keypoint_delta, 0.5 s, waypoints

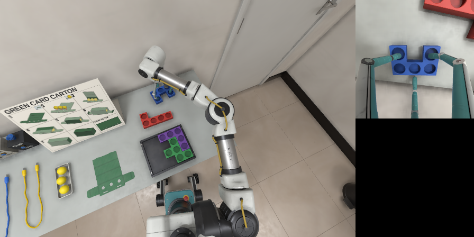R -102 792 486, 0 100 1, -100 0 -3, 88, tips 0 -50 199, 44 25 199, -44 25 199. Base. Camera 1639, 0 93 36, 100 0 0

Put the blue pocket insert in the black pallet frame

R500502500465500498535500500t500550487i442466480m558467479 B500499500
